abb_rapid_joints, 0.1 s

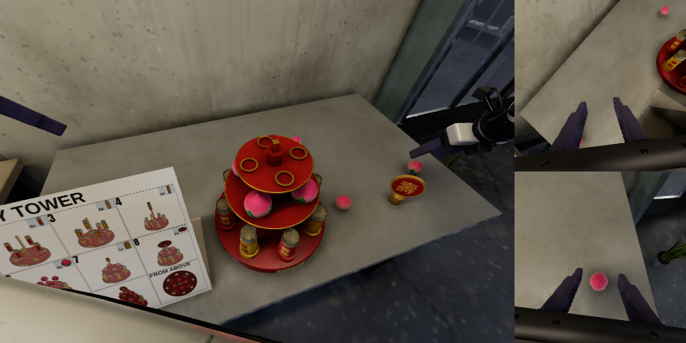R joints 66 39 -52 48 -112 66 -13, 699 -399 86, 44 12 -89, 25 -97 0, 67. L joints 111 102 -84 112 -82 89 -4, 388 489 290, 44 -11 -89, -26 -97 0, 50. Torso joints 379. Base. Head 12 50. Camera 145 16 543, 63 13 -77, 21 -98 0
T_ROB_R: MoveAbsJ [65.7,38.7,-52.1,48.0,-112.4,66.4,-13.1], vmax, fine, tool0;
T_ROB_R: g_MoveTo 67.4;
T_ROB_L: MoveAbsJ [110.5,102.2,-84.3,111.7,-82.3,88.6,-4.0], vmax, fine, tool0;
T_ROB_L: g_MoveTo 50.2;
Set_torso [378.9];
Set_base [0.0,0.0,0.0];
Set_head [12.0,50.0];

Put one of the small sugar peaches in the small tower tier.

T_ROB_R: MoveAbsJ [65.2,38.4,-52.1,47.4,-112.4,65.7,-13.4], vmax, fine, tool0;
T_ROB_L: MoveAbsJ [110.5,102.2,-84.2,111.7,-82.4,88.6,-3.9], vmax, fine, tool0;
